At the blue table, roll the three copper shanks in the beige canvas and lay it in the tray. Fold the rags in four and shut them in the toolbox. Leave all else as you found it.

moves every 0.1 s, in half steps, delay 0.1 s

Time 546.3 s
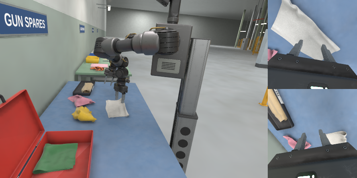C518 R442607592471596498596529506044e492513639 L478623539497600501559503419065e455524492

R423494479499500516500 L482508505497538497500
R427496480499500516500 L482510505497538497503
R435494482500500514500 L487512505499540499500e501508499
R443496484499500513500 L492516503499538499500e503520494
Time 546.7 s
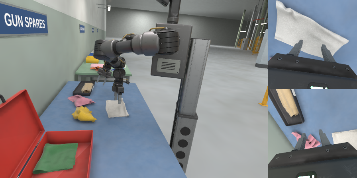C518 R429607589463593498593537506044e487514634 L475624540499600500539501408065e455525491

R452496484499500510500 L496532502499528499500e507534496
R463498484 L497548500500516500500e511544497
R474498486500500503500 L500556500e514554494
R486500489 L500548500e514548494
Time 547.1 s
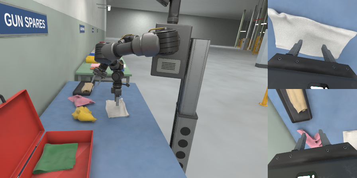C518 R420606585458591497591542506044e484515630 L474633540500600500522500402068e457534491

R494500494 L500530500
hold
hold
hold
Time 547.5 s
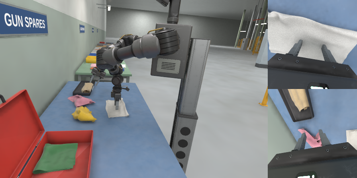C518 R419606585458591498590542505044e483515629 L474637540500600500522500402068e458537490

hold
L499502499
L499504499
L501506499
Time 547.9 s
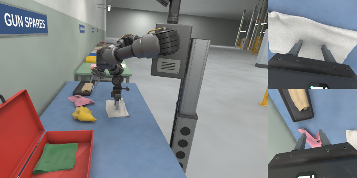C518 R419606585458591498590542505044e483515629 L474637540500600500522500402068e458537490

L501506499
hold
L501504499500500500490
L501504499500500500490
L500506500500500500490
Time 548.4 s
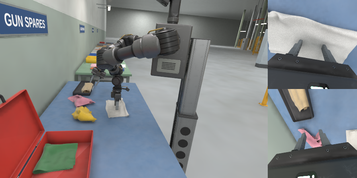C518 R419606585458591498590542505044e483515629 L474637540499600500522500402059e459538490

L500504500
L500504500500500500503
hold
L500504500501500499495
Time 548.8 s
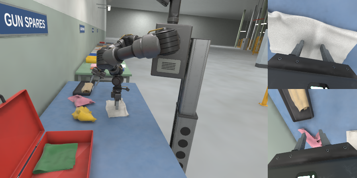C518 R419606585458591498590542505044e483515629 L474637540499600500522500402061e459538490

hold
hold
L501506499500500500500
hold
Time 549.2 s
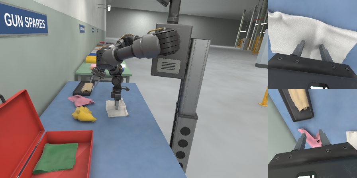C518 R419606585458591498590542505044e483515629 L474637540500600500522500402053e458538490

L500504500
L500504500500500500492
hold
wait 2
L501506499500500500493
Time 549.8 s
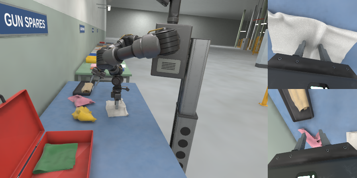C518 R419606585458591498590542505044e483515629 L474637540500600500522500402045e458538490

hold
L501504499
hold
L500504500500500500494
hold
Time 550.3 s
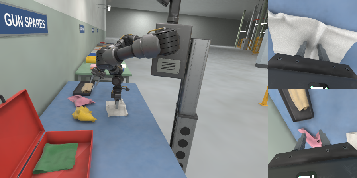C518 R419606585458591498590542505044e483515629 L474637540500600500522500402033e458538490

hold
hold
L500506500500500500492
hold
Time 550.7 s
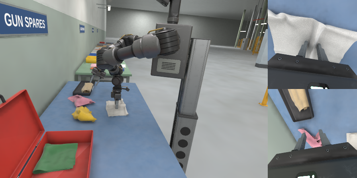C518 R419606585458591498590542505044e483515629 L474637540500600500522500402025e459538490

L501504499
hold
L501504499500500500494
hold
L500506500
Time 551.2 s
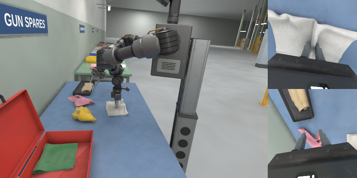C518 R419606585458591498590542505044e483515629 L474637540499600500522500402019e458538490

hold
L500504500500500500492
hold
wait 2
L500506500500498500495
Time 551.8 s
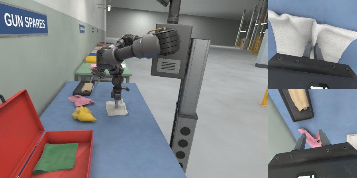C518 R419606585458591498590542505044e483515629 L474637540499600500522500402013e459538490

hold
L500506500
L500504500
L500504500500500500495
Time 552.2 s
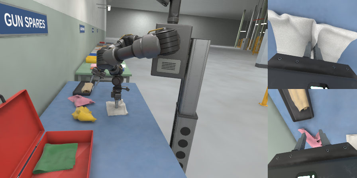C518 R419606585458591498590542505044e483515629 L474637540499600500523500403010e459538490

hold
hold
hold
hold
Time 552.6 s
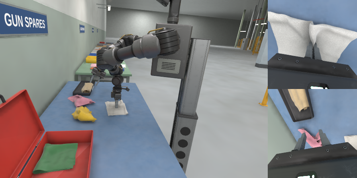C518 R419606585458591498590542505044e483515629 L474637540499600500523500403004e459538490

L500506500
hold
L500504500
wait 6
L500506500
hold
L500504500
hold
hold
hold
hold
hold
L500506500
hold
L500504500
hold
hold
hold
hold
L500506500
hold
L500504500
hold
hold
hold
hold
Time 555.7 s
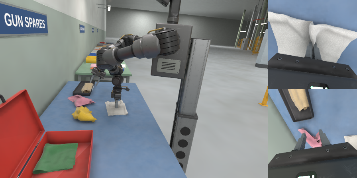C518 R419606585458591498590542505044e483515629 L474637540499600500522500403004e459538490

hold
L500506500
hold
hold
L500504500
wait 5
L500506500
hold
hold
L500504500
hold
hold
hold
L500492500
L500482500
L500470500
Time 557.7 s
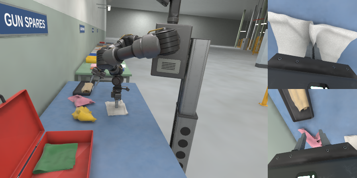C518 R419606585458591498590542505044e483515629 L474636540499600500522500403004e458537490

L500460500
L500454500
L500452500
L501452499
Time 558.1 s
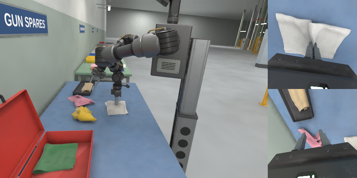C518 R419606585458591498590542505044e483515629 L473628540499600500523500403004e456532489

L500452497
L497454497
L496454496
L497454494e489454497
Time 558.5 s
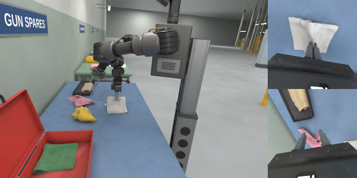C518 R419606585458591497590542505044e483515629 L473619540499600500523500403004e454526488

L497454494e489440500
L497462494e492450500
L498474496
L500486497
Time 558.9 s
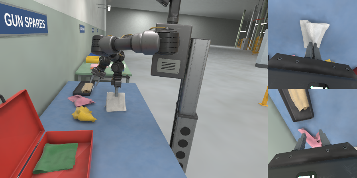C518 R419606585458591497590542505044e483515629 L473611539499600500522500403004e452517488

hold
hold
hold
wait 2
L493484485500496500500
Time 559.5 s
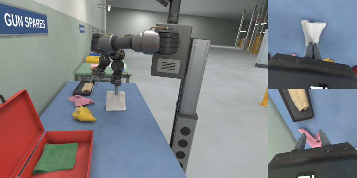C518 R419606585458591498590542505044e483515629 L473610539499600500523500403004e452517488

L487468468500490500500e482462472
L476448447500482500500e473440452
L474440431500476500500e469432437
L473440421500474500500e473424430
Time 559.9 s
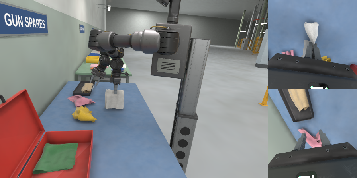C518 R419606585458591497590542505044e483515629 L470603532499600500531500405004e447507480

L476450418499474499500e476436424
L477462417499474499500e480454423
L478476416499474499500e481478416
L480484411500474500500e484488410
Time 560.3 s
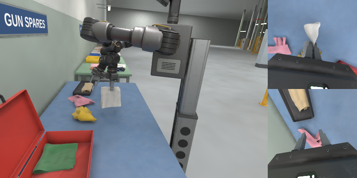C518 R419606585458591497590542505044e484515629 L464594514500600500549500413004e443497464

L477490406500474500500e488490405
L478490401500474500500
L479492400499474499500
L482494400499474499500
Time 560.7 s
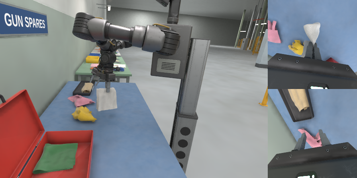C518 R419606585458591497590542505044e484515629 L460592498499600500562500421004e441496445

L484494399499474499500
L486494398500474500500
L491494397500474500500e522490391
L496496397500474500500
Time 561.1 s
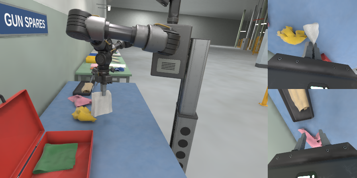C518 R419606585458591497590542505044e484515629 L457591476500600500576500435004e444495423

L502498400499474499500
L508500402497476500500
L511498402499476501500
L515498403500476500500
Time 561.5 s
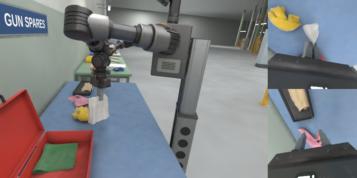C518 R419606585458591497590542505044e484515629 L458590456500600499586500449004e451495403

L516500402500474500500e561502398
L518500401500474500500e569500405
L519500402500476500500
L518498403499476499500
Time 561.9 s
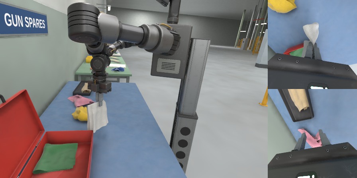C518 R419606585458591498590542506044e484515629 L461590439500600500593500462004e464496382

L519500402499474499500
L519500402499474501500
L520500401499476501500
L520500401499476501500
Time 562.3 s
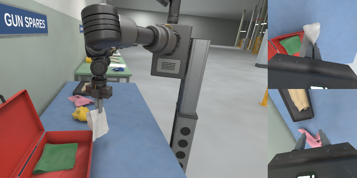C518 R419606585458591497590542505044e484515629 L464590420500600500598500478004e483499365

L520500403500478500500
L520500403500480500500
L522500405499482501500
L525502405499482501500
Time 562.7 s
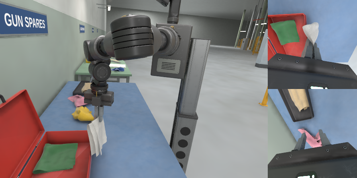C518 R419606585458591497590542505044e484515629 L468590401500600500600500492004e505505354

L525502405499482501500
L526502403500482503500e597520479
L528502405500484503500e589504485
L530504405499484501500e582488490
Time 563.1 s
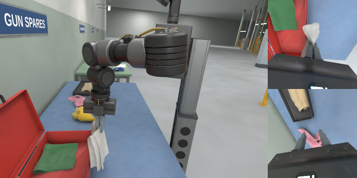C518 R419606585458591498590542505044e483515629 L474591380498600501600502506004e525510350

L528504410497484503500e566480494
Re499498499 L522502425497486503500e549476497
L516500446499490501500e534478499
L509500470e516490501
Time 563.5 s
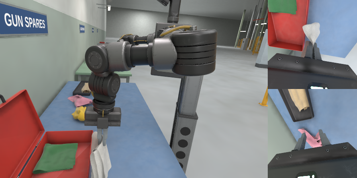C518 R419606585458591498590542505044e483515629 L479591365497600500599503515004e535506349

Le506494500
hold
hold
hold
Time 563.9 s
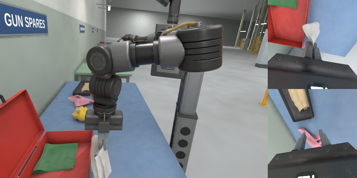C518 R419606585458591498590542505044e483515629 L479591364497600499599503515004e536505349

hold
hold
hold
hold
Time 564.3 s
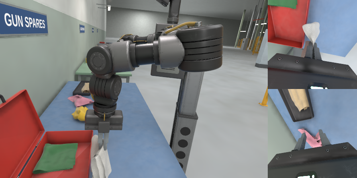C518 R419606585458591498590542505044e483515629 L479591364497600499599503515004e536505349

hold
hold
hold
L500500500500498500500
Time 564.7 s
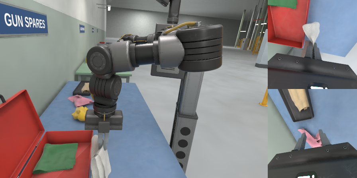C518 R419606585458591498590542505044e483515629 L479591364497600499599503515004e536505349

hold
hold
hold
hold
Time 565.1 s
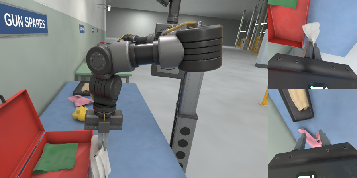C518 R419606585458591498590542505044e483515629 L479591364497600499599503516004e536505349

hold
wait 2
L494510503499500507500
L490522504499498513500e509490503
L483532503497498514500
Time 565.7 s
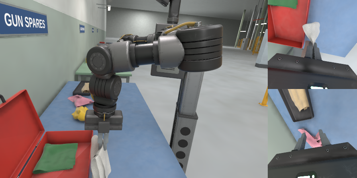C518 R419606585458591498590542505044e483515629 L478593364495600499599505516004e537504350

L476534499497498514500
L460534495497500514500
L452530493497500511500
L446526490499500510500
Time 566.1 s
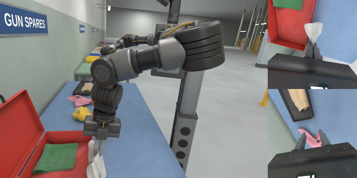C518 R419606585458591498590542505044e483515629 L471600363485599497597515517004e534505349

L445526491499500510500
L447526491
L450528491499500507500
L450528491499500507500
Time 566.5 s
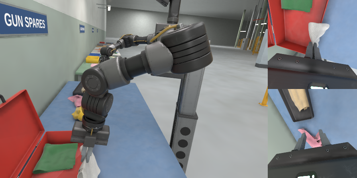C518 R419606585458591498590542505044e483515629 L462605362481598497597519516004e526506350

L453530491
L455528493499500504500
L455530493499500507500
L457532492
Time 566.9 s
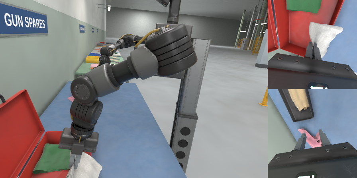C518 R419606585458591498590542505044e483515629 L453610360478597496596523516004e517509351

L459534494499500504500
L459536494499500504500
L462540494
L463540492499500504500
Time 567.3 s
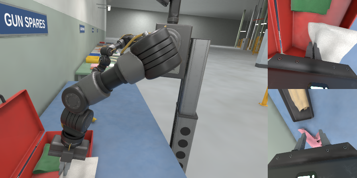C518 R419606585458591498590542505044e483515629 L444619359475597496595526516004e509512354

L464540494
L464540494
L463540495
L462540494
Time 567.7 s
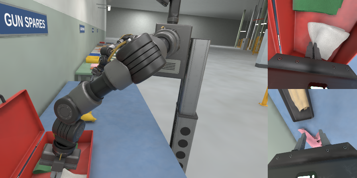C518 R419606585458591498590542505044e483515629 L437626357473596495595527516004e500516357

L466538495e455522524
L474534495e464518521
L484524496
L493514499
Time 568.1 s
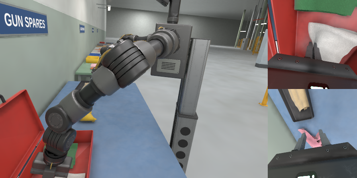C518 R419606585458591498590542505044e483515629 L431633356473596495595527516004e492521361

hold
hold
hold
L497496500501500501511
L493492499501500501533
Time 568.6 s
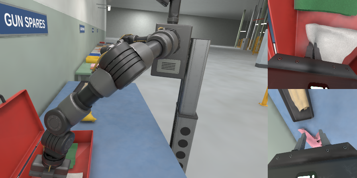C518 R419606585458591498590542505044e483515629 L431634357473596495595527516004e492521361

L486484497
L482480496499500501526
L484472499
L493468499500500500503
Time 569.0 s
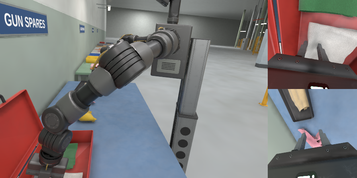C518 R419606585458591498590542505044e483515629 L428630356472596495595528516040e492520361

L500464500
L503464500
L503464500
L504468501
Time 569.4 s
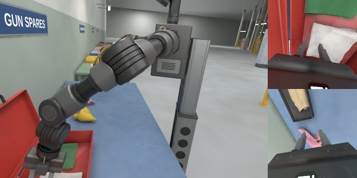C518 R419606585458591498590542505044e483515629 L428624356472596496595528516043e495516359

L507468504
L511470505
L516470507
L519470507
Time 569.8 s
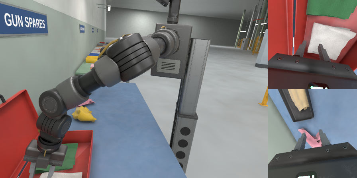C518 R419606585458591498590542505044e483515629 L429618357472596496595528516043e499514357

L521472509
L524472509
L527474512
L529474511
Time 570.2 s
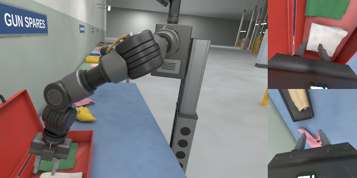C518 R419606585458591498590542505044e483515629 L434612359472596495595528516043e505511355

L523480511
L517486508
L510494504
hold
